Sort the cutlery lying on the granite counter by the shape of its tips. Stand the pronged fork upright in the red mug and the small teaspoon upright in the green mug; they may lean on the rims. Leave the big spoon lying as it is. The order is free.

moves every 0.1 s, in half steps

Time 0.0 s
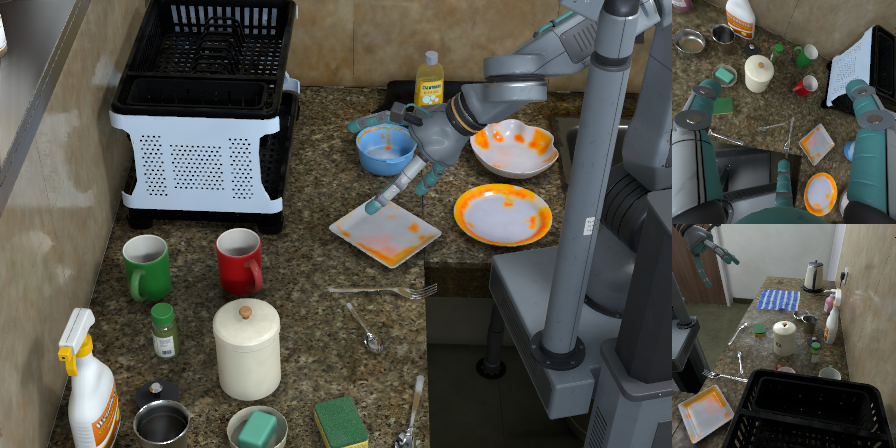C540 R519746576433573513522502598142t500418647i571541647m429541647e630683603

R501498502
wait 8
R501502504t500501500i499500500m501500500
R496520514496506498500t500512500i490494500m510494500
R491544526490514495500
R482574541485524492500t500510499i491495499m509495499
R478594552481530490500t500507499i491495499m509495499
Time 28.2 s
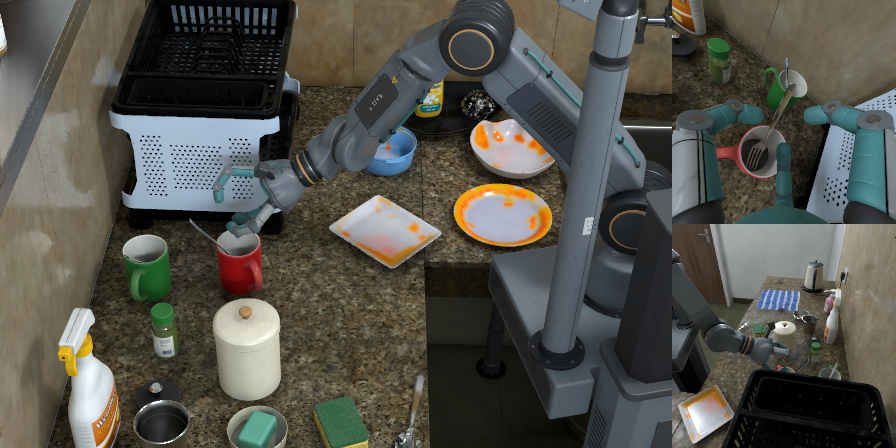C540 R455804623415550483481500598050t500467634i528516634m471516634e556712619

R549422508
R540418508
R531426508
R519444505
R511468501
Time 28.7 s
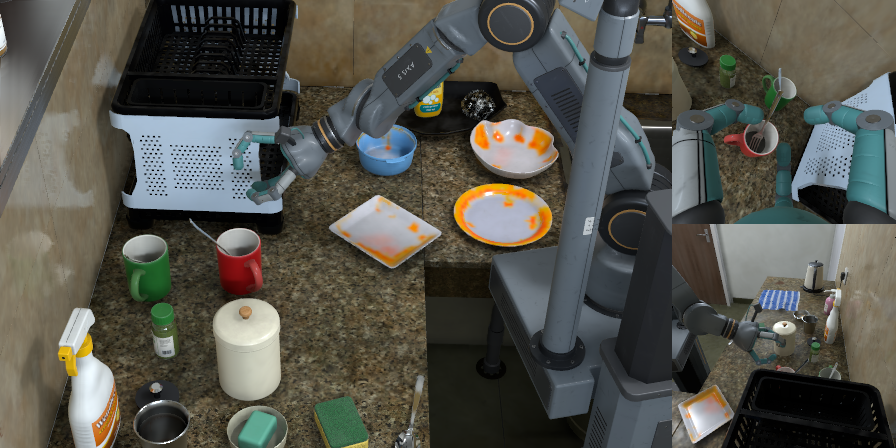C540 R463789625415550483481500598050t500467634i528516634m471516634e569701618

R506484500
hold
hold
hold
hold
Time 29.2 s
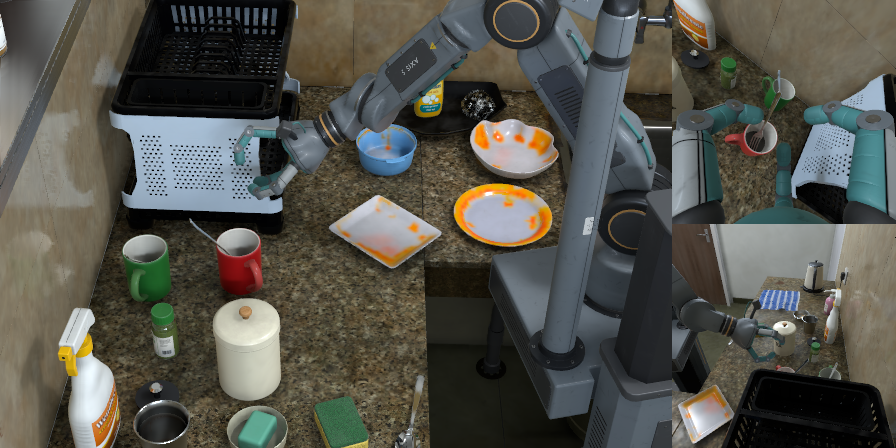C540 R464787625415550483481500598050t500467634i528516634m471516634e570700617

hold
hold
hold
hold
hold
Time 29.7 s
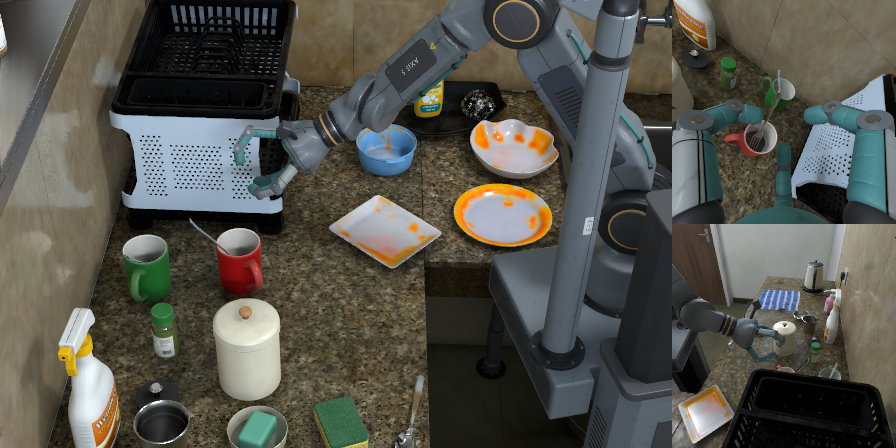C540 R464787625415550483481500598050t500467634i528516634m471516634e570700617

done
